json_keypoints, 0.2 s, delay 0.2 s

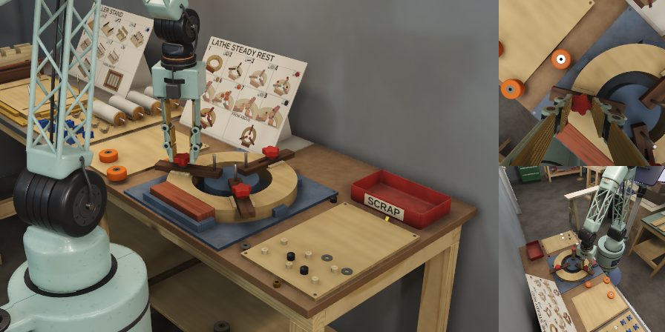R 185 -424 91, 0 0 -100, -81 -58 0, 43. Camera -1154 539 827, 67 -60 -43, -67 -74 -1
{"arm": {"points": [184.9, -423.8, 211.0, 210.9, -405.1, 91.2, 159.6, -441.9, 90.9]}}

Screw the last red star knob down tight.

{"arm": {"points": [184.5, -423.5, 211.0, 217.4, -401.3, 91.2, 151.8, -444.4, 90.9]}}
